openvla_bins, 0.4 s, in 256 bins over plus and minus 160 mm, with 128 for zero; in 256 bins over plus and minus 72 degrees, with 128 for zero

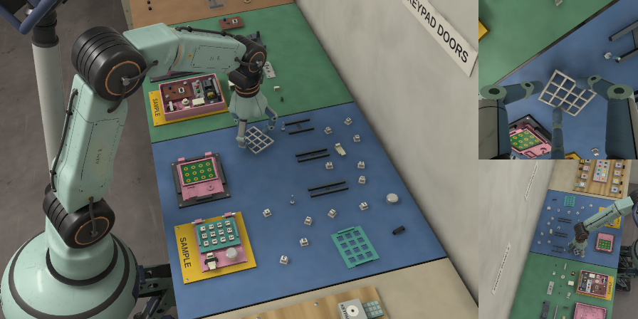R 29 -68 1287, 6 66 75, 66 53 -53, 59, tips 0 -34 139, 36 18 143, -35 18 142. Base. Camera 936, -6 -67 -74

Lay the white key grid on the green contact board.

123 118 112 128 125 126 81 128 128 128 128 128 128 128 128 128 128 128 128
